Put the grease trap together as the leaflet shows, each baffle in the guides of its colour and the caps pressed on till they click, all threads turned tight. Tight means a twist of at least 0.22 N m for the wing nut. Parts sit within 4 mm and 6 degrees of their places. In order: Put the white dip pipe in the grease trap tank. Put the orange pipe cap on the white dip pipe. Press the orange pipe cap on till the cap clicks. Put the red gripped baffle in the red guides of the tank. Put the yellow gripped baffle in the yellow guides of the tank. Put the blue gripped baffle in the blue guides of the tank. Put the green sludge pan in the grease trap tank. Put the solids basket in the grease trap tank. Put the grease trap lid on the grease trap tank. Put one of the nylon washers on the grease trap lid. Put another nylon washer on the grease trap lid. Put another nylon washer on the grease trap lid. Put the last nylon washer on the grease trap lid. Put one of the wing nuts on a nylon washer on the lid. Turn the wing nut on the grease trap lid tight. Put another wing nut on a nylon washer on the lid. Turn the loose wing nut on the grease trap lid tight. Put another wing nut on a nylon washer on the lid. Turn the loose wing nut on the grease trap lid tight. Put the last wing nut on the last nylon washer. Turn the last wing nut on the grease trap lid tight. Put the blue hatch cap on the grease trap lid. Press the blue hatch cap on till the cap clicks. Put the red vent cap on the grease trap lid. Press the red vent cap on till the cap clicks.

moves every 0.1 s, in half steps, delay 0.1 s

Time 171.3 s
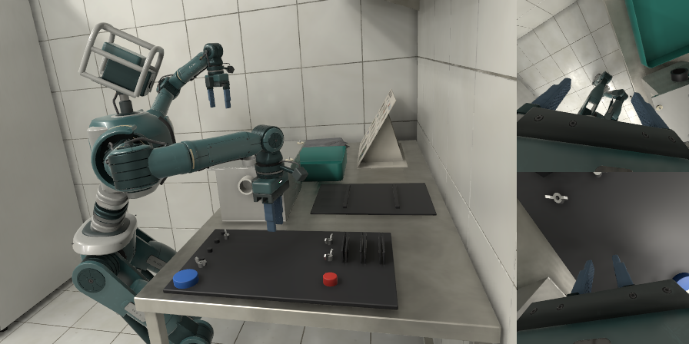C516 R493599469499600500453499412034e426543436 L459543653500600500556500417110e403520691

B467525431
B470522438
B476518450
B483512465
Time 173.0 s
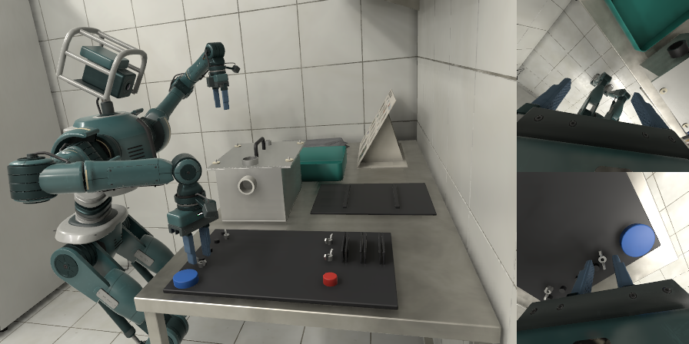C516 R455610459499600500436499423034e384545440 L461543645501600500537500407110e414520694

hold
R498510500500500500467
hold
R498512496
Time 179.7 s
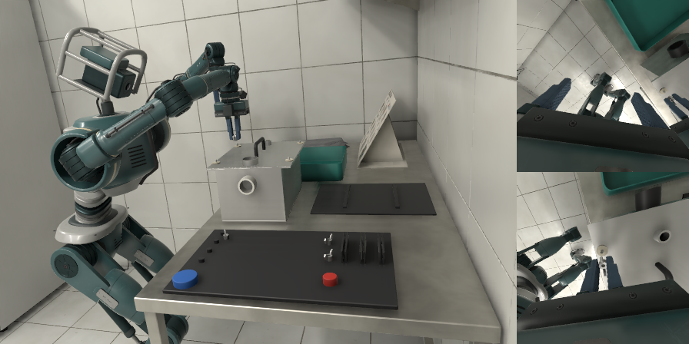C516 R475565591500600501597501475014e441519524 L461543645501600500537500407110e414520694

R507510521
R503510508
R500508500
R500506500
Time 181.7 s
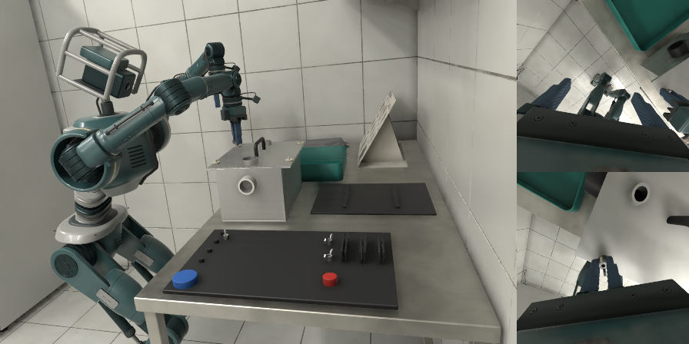C516 R476569594500600500543500410014e440518528 L461543645501600500537500407110e414520694

R500502500500500500530
hold
hold
hold
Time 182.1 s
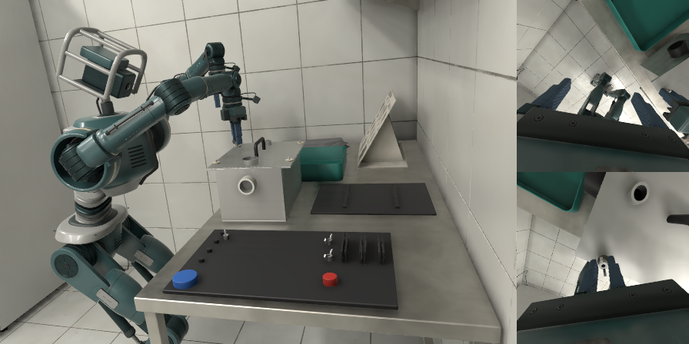C516 R476569595500600500543500410023e440518528 L461543645501600500537500407110e414520694

hold
hold
R500498500
R496490502
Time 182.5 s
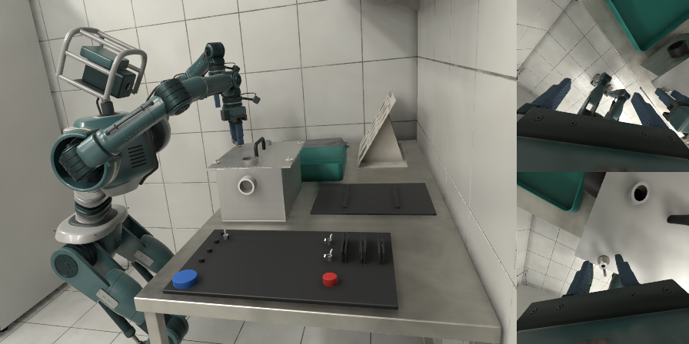C516 R476569595500600500543500410044e440518528 L461543645501600500537500407110e414520694

R493482505
R487486508
R481494508500498500500
R468500506500492502500e493486495
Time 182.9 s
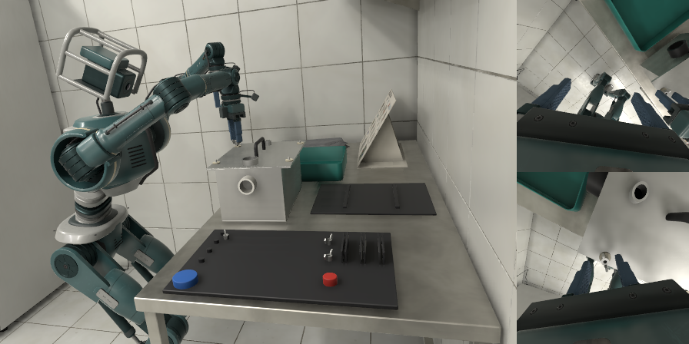C516 R474567596500600500543500410044e439517529 L461543645501600500537500407110e414520694

R456500503500486502500
R459500509500484500500
R472500521500484500500
R490500531500482500500
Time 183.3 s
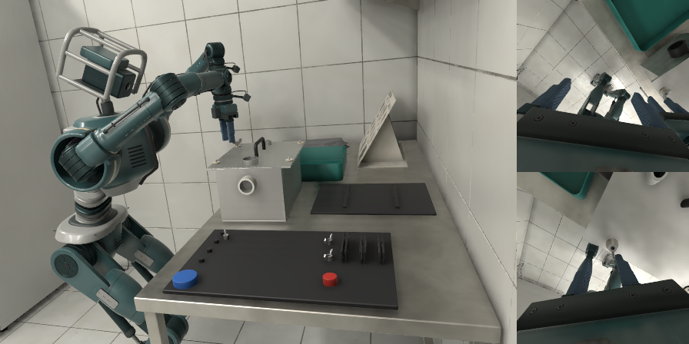C516 R467567597500600500551500414045e438514528 L461543645500600500537500407110e414520694

R508500535500482500500
R528502529500482500500
R541502521500482500500
R545502509500482500500
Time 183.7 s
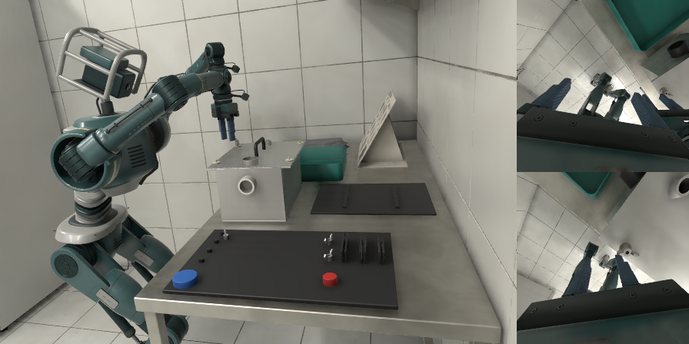C516 R468567603499600500561500420044e438517534 L461543645501600500537500407110e414520694

R542502495500482500500
R527500477502484500500
R512500466502484500500
R493500459500482498500
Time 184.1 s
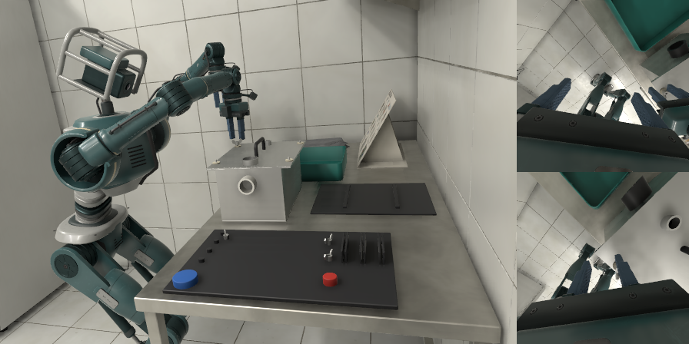C516 R476567602499600500570501429043e439520537 L461543645501600500537500407110e414520695

R475500459500482498500
R459500465498482500500
R452498471498484502500
R455498491500484500500
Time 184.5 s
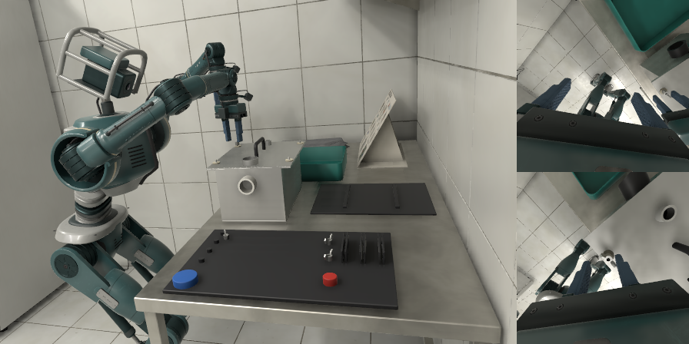C516 R472567595500600500579500438044e440518526 L461543645500600500537500407110e414520695

R464500506500484500500
R477500523500482502500
R492500535500482502500
R511500541500482500500
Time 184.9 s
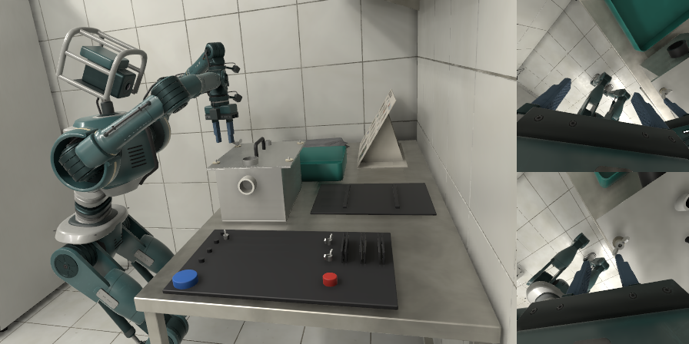C516 R465567595500600500586500448044e440516524 L461543645501600500537500407110e414520694

R527502537500482500500
R536502528500482500500
R540502513500484500500
R533500492500484500500
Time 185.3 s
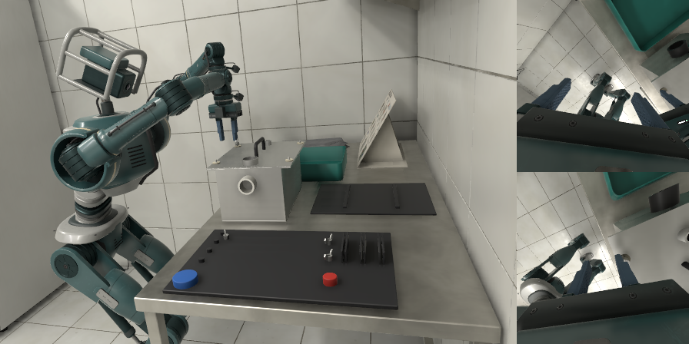C516 R469567602499600500592501460044e440520533 L461543645501600500537500407110e414520694

R525500475500482498500
R511500458500482498500
R496500452500482500500
R480500450500484500500
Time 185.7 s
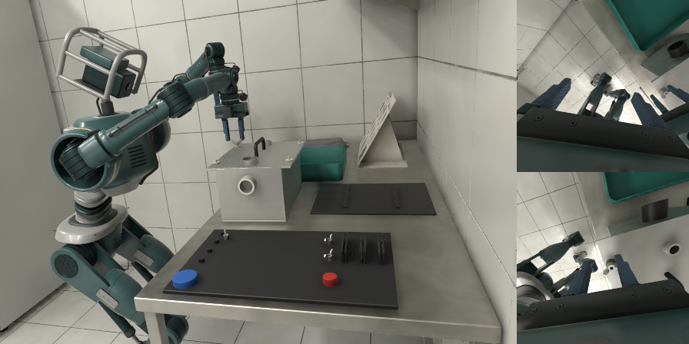C516 R474567598500600500596500472044e441521531 L461543645501600500537500407110e414520695

R470500455500484500500
R464500470500484500500
R465500490500482500500
R469500512498482502500
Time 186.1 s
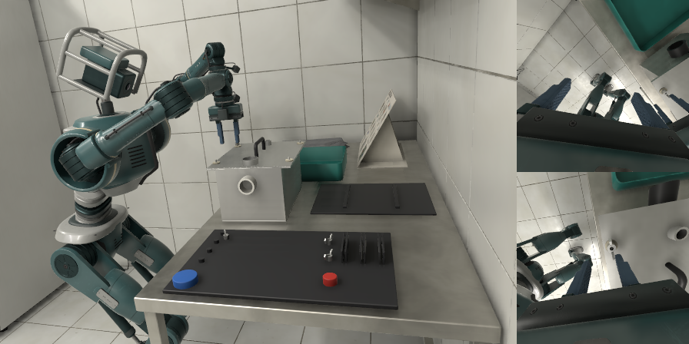C516 R469567590500600501599500483045e442519519 L461543645500600500537500407110e414520695

R477500529500482502500
R493500541500484502500
R507500545500484500500
R519500542500482500500
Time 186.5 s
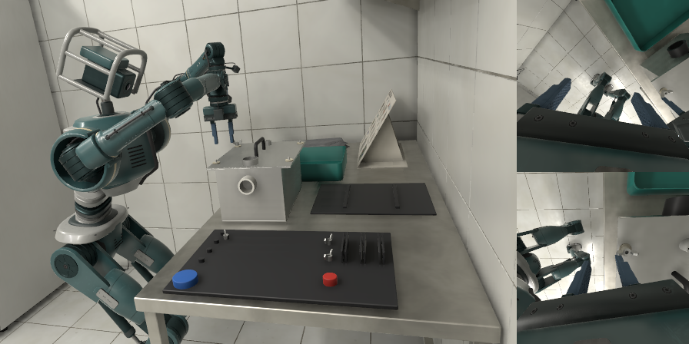C516 R465567594499600500600501495044e441520523 L461543645501600500537500407110e414520694

R528502531500482500500
R535502508502482500500
R535500490502482500500
R526500469500484498500
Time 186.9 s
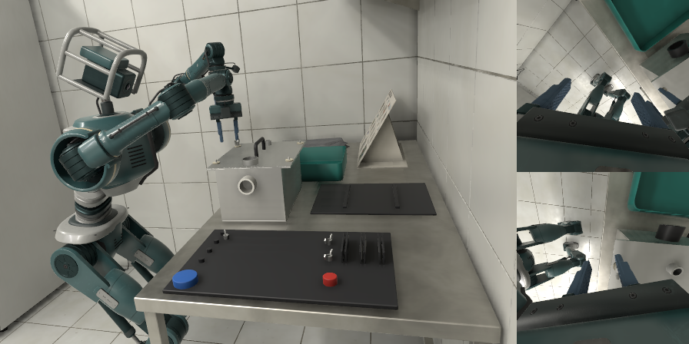C516 R470568599499600500599501510044e442523530 L461543645501600500537500407110e414520694

R517500454500484498500
R504500445500482500500
R493500444500482500500e501492441
R479500458498484500500
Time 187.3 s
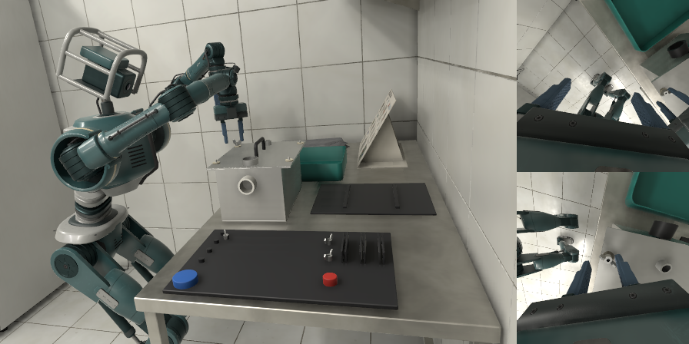C516 R473568592499600501598500521044e443523523 L461543645501600500537500407110e414520695

R471500475498484500500
R467500496498484500500
R469500514500484500500
R478500535500482500500
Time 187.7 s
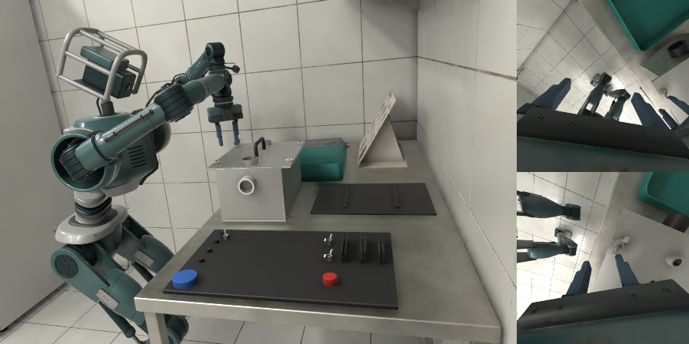C516 R468568586500600500595500532044e442521516 L461543645500600500537500407110e414521694

R487500546500482502500
R498500547500482502500
R511500539500482500500
R527502523500482500500
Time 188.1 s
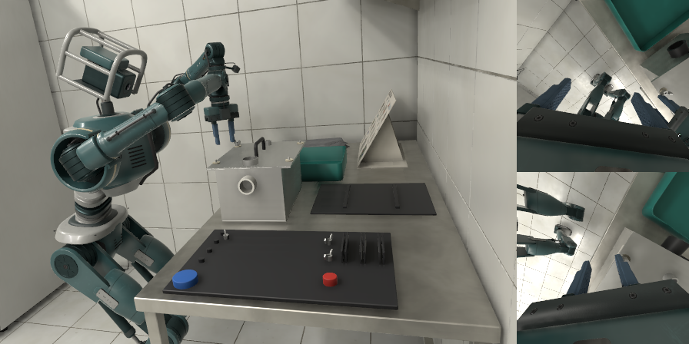C516 R465568594499600500590501544044e442522523 L461543645501600500537500407110e414520694

R535502506502482500500
R538502483502482500500
R534500466500484500500
R525500455500484498500
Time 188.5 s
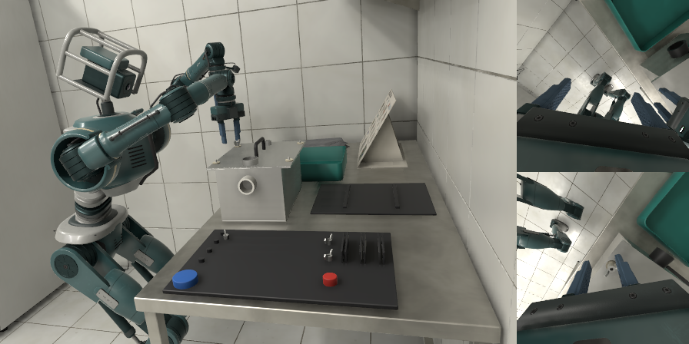C516 R471568596499600501583501556044e443524527 L461543645501600500537500407110e414520694

R513500456500486498500
R507500493500490500500
R508500535
R505504540
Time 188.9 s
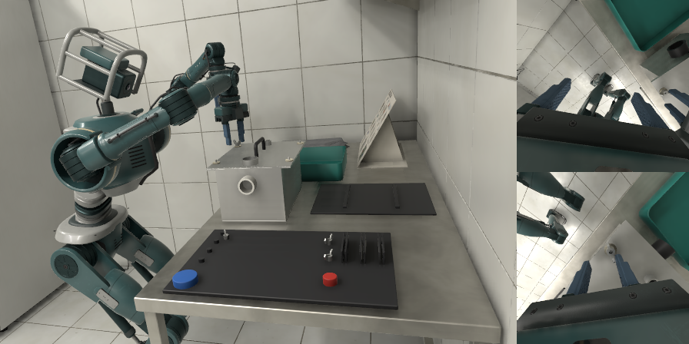C516 R475568589499600501577500563044e444525521 L461543645501600500537500407110e414521694

R502508516
hold
hold
R500500502
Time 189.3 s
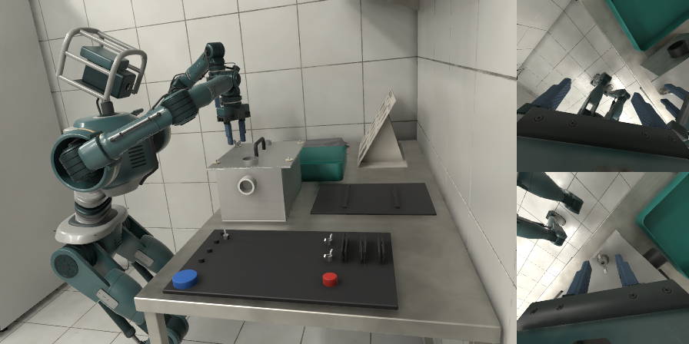C516 R475569594499600500577500564044e444526527 L461543645501600500537500407110e414520694

hold
R500502500500498500500
R500506500500488500500
R500510500500480500460
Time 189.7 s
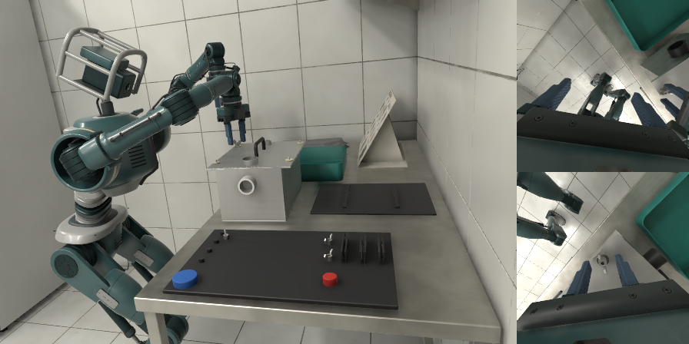C516 R475570594499600500575500566044e444526527 L461543645501600500537500407110e414520694

R500506500500484500460
R500502500500494500460
hold
hold
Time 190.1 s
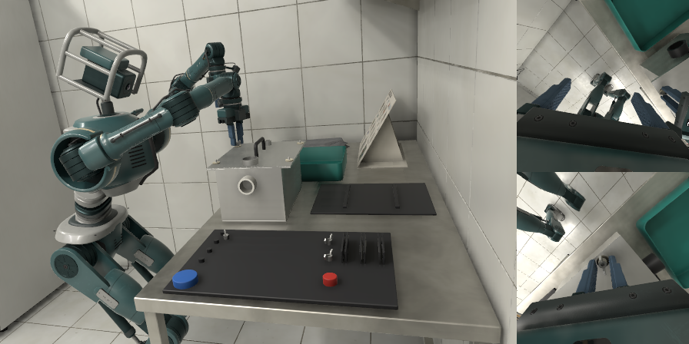C516 R475570594499600500570500571015e444527527 L461543645501600500537500407110e414520694

hold
R500500500500506500500
R500500500500542500500
R500500500500580500500
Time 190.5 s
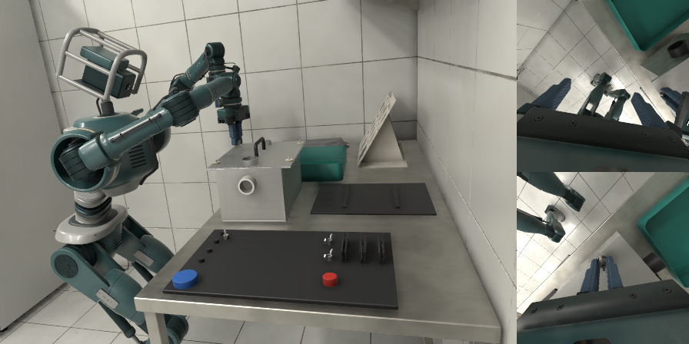C516 R475570594499600500573500568014e444527527 L461543645501600500537500407110e414520694

R500500500500600500500
R500500500500604500500
R500500500500604500500
R500500500500606500500e492480503
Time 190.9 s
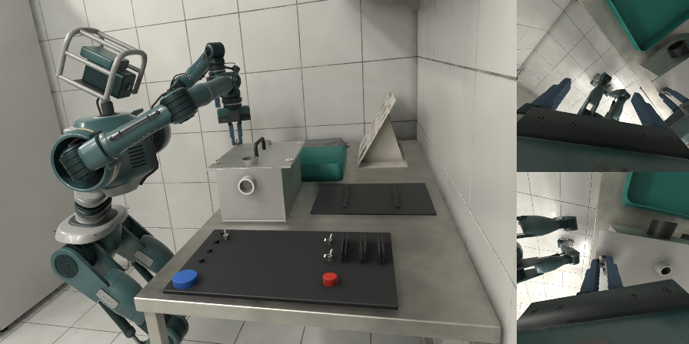C516 R475570594499600500600501495014e443524527 L461543645501600500537500407110e414521694

R500500500500606500500
R500500500500604500500
R500500500500604500500
R500500500500604500500
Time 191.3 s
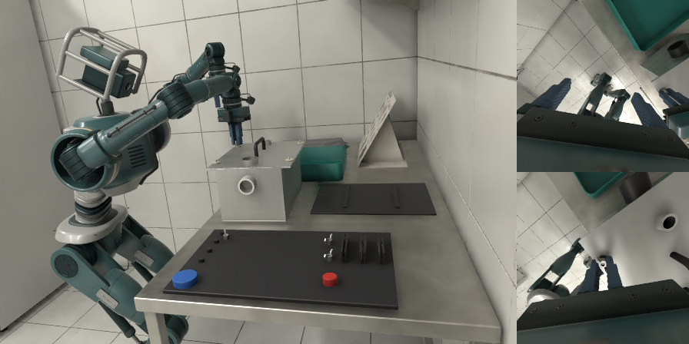C516 R475570594499600500577501436013e442521527 L461543645501600500537500407110e414520695

R500500500500606500500
R500500500500600500500
R500500500500568500500
hold
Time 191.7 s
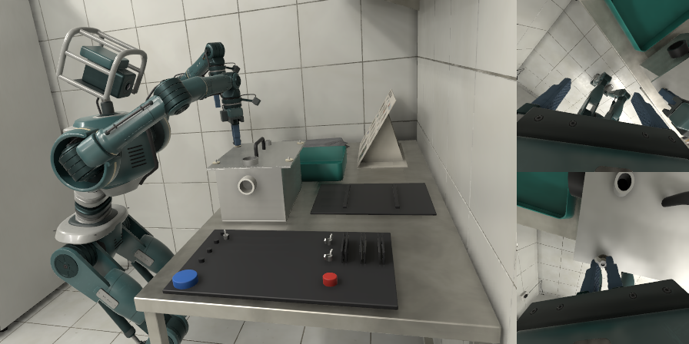C516 R475570594500600501518501402014e440518528 L461543645501600500537500407110e414520695

R500500500500510500500
hold
hold
R500500500500504500510
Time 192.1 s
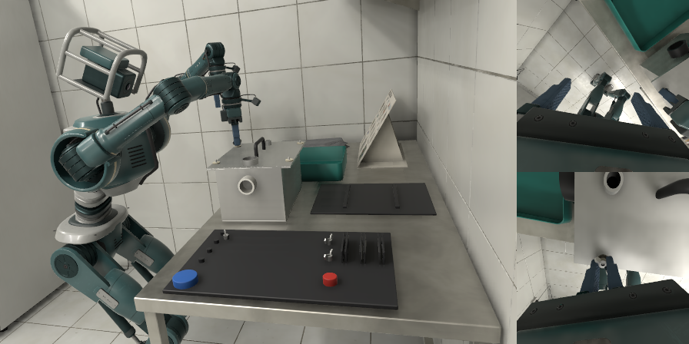C516 R475570594500600500514500401014e440517528 L461543645500600500537500407110e414520695

R500500500500504500509
hold
hold
hold
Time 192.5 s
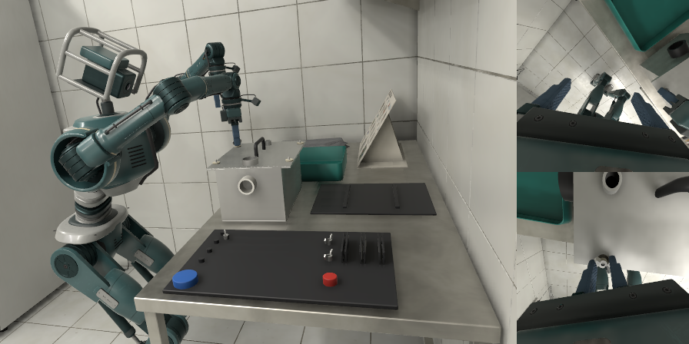C516 R475570594500600500512501401023e440517528 L461543645501600500537500407110e414520695

hold
R500474500
R500444498500502500532
R500414484500510500500
R501406460500516500500
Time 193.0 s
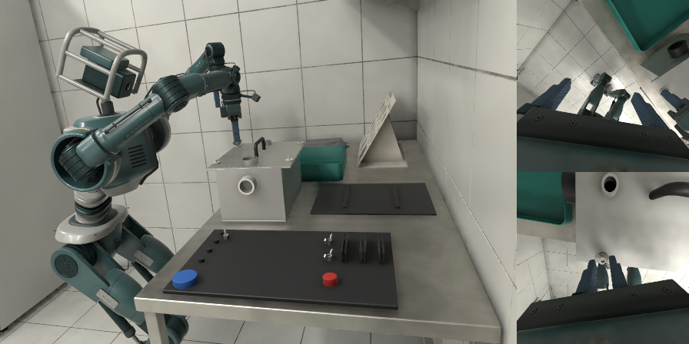C516 R476565594500600500511500401027e438516528 L461543645501600500537500407110e414520694

R502440419500522500500e482462438
R501486387500524502500
R503516371500524502500
R502522369500524500500
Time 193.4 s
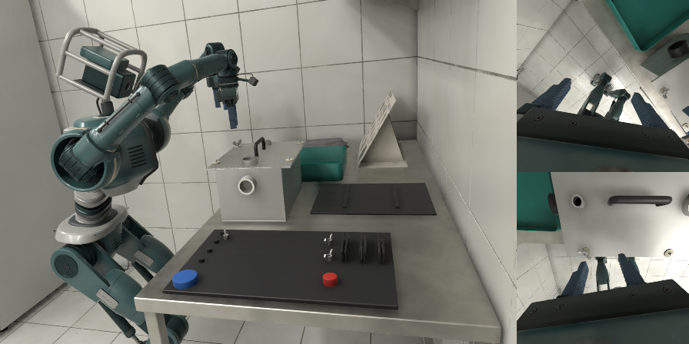C516 R476553579500600501497500400055e435509516 L461543645501600500537500407110e414521694

R500524369498524500500
R500524369498524500500
R503524371500524500500
R503522371500524500500e461512406
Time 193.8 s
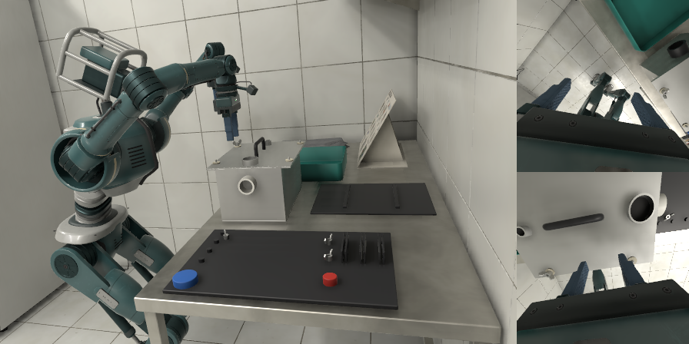C516 R476558552500600500479500402055e431510492 L461543645501600500537500407110e414521694

R503522371498524502500
R501522371498524500500
R502524369498526500500
R500524369500526500500
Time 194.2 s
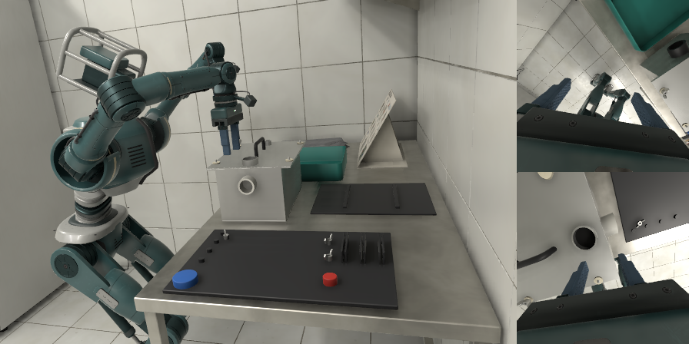C516 R476563521500600500460500408055e419515469 L461543645501600500537500407110e414520695

R501524371500524502500
R502524369498524500500e451528445
R502522369498524500500e454524455
R503522371500524500500
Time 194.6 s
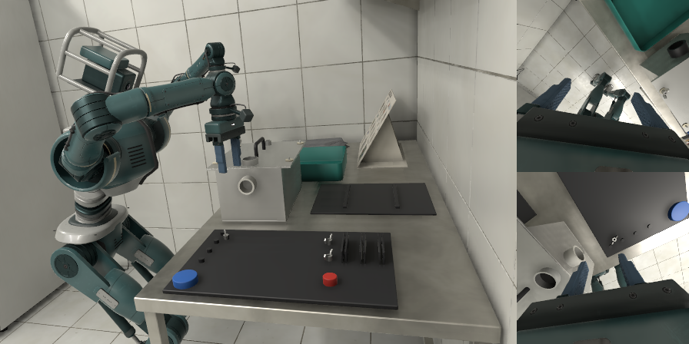C516 R476568497499600500446500416055e412520459 L461543645501600500537500407110e414520695

R503526371500524500500
R501532371498524500500
R501544377498524500500
R503560387498524500500
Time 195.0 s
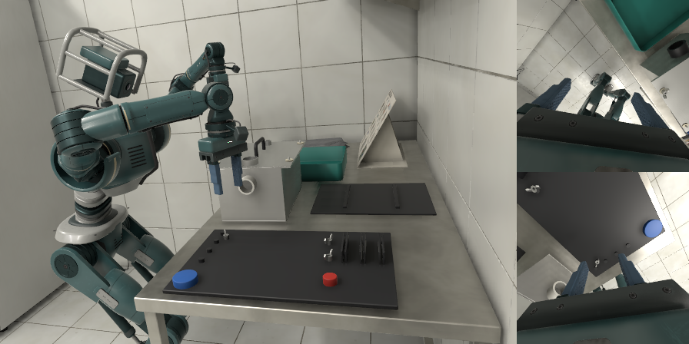C516 R476574466499600500431499428055e403529450 L461543645501600500537500407110e414520695

R503582405498524500500e488532483
R501598427500524500500e492532487
R501592458500520498500
R500572482500514498500
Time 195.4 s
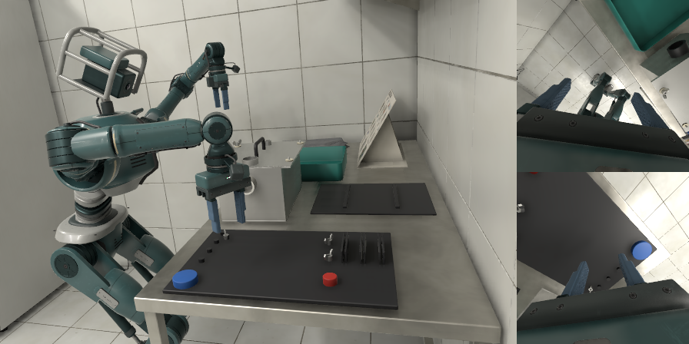C516 R476589449498600500421499439055e402534447 L461543645501600500537500407110e414520695

R500538496
R500514498498502500500
R500500500
hold
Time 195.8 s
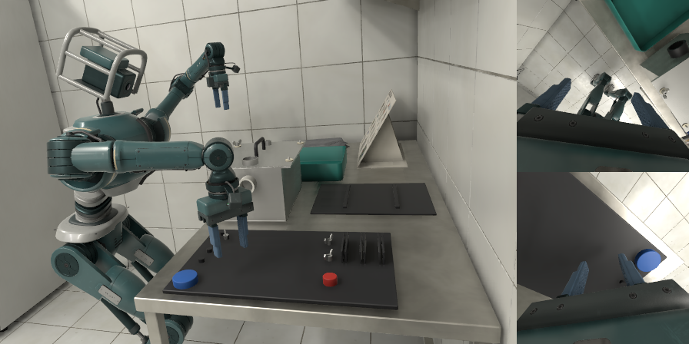C516 R476599447499600500417499444055e401537446 L461543645501600500537500407110e414520695

B501500501
B508498511
B521495527
B535492546
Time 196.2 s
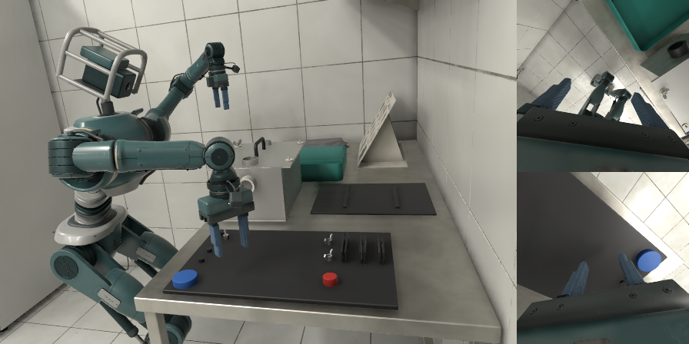C516 R480599448499600499418499443055e409537446 L461542646501600500539500408110e413520695

B545490558
B548489563
B546490560
B538492550
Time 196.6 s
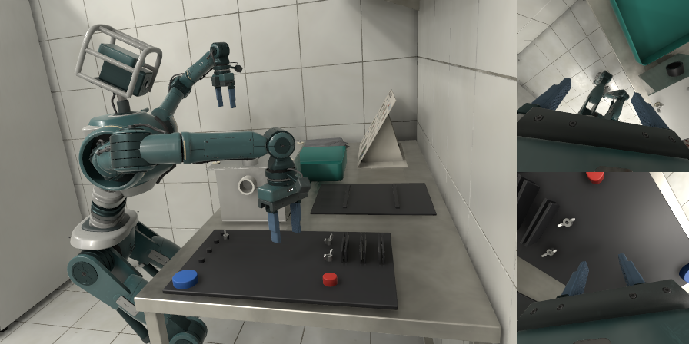C516 R512599460499600499427499432055e439537448 L466543653501600500552500415110e411520695

B525495534
R498498500
hold
hold
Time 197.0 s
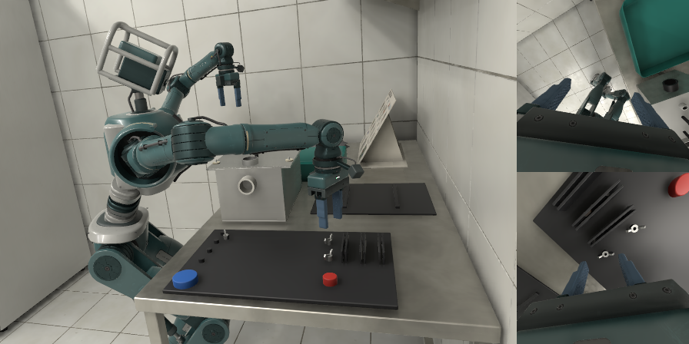C516 R535599472499600499435498424055e463537452 L468543660500600500561500420110e409520695

hold
hold
hold
R500502500
R498518500500494500500
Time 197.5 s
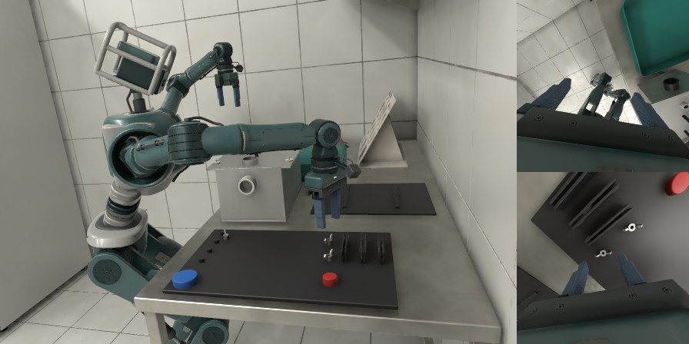C516 R534599472499600499434499425055e462537452 L467543659501600500560500420110e409520695

R496536500500490500500
R496546500
R498546502
R500536502
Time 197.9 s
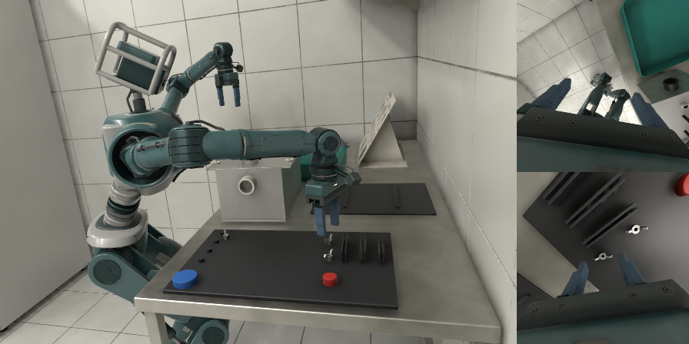C516 R533605472499600499438499422055e462539451 L468543659501600500560500420110e409520695

R500526500
R500514500
hold
R500500500
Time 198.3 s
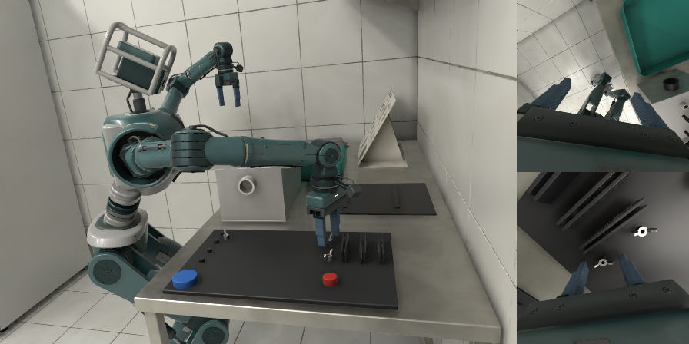C516 R533611472499600499438499422055e463541451 L468543659501600500560500420110e409520695

R500500500500500500460
R500500500500500500460
R500500500500500500460
R500500500500500500460
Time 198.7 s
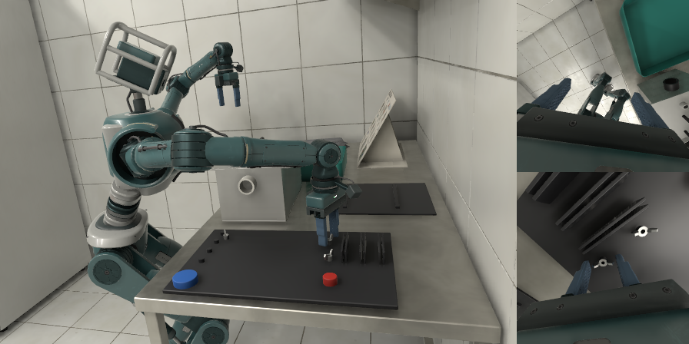C516 R533611472499600499438499422038e463541451 L468543659501600500560500420110e409520695

R500500500500500500462
hold
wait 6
R498474500500496500500
R500444500500492500500
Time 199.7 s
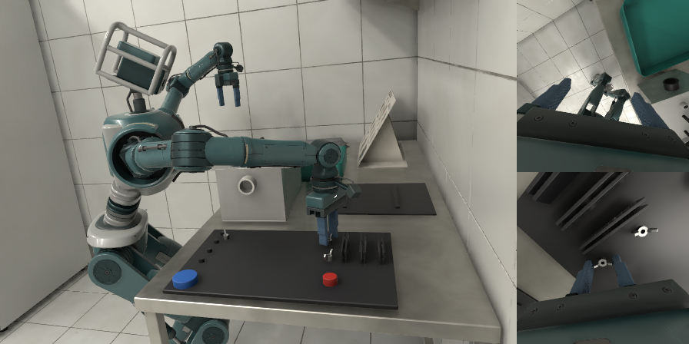C516 R533611472499600499438499422037e463541451 L468543659501600500560500420110e409520695

R500408500500488500500
R500388502500484500500e495462507
R499374508500482500500e497454512
R498374518500484500500
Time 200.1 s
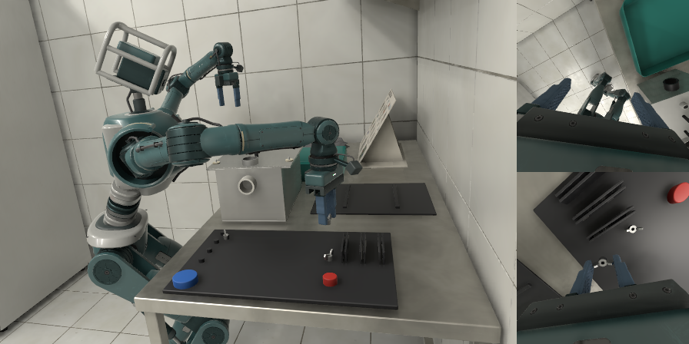C516 R533591472500600499446499416037e461534452 L468543659500600500560500420110e409520695

R497382539500484502500
R495396561500484502500
R494418585500482500500
R493442606500482500500
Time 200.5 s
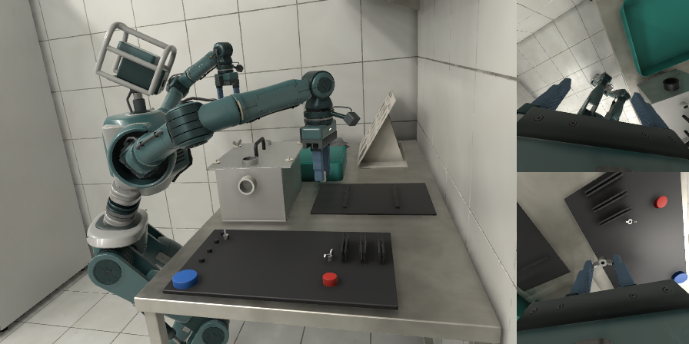C516 R533567482499600500456499410037e464525458 L468543659500600500560500420110e409520695

R490468618500484500500e526466545
R491484624500484500500e528470551
R491494626500482500500e531476555
R491500628500482500500e535482560
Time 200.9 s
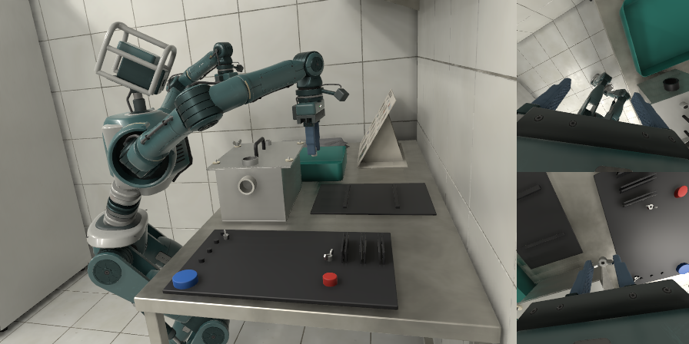C516 R531561503500600499466499406037e468520466 L468543659501600500560500420110e409520695

R491502626502484500500e534482564
R489502626502484500500
R489500628502484500500
R489500626500482500500
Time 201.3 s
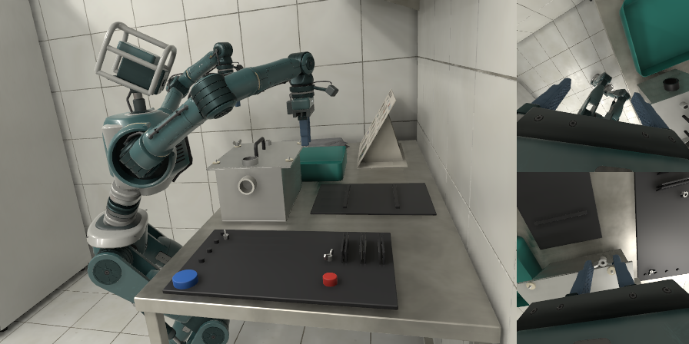C516 R529561530500600500478499402037e475516479 L468543659501600500560500420110e409520695

R491502626500482500500
R491502628500484500500
R491504628502484500500
R488504622502484500500
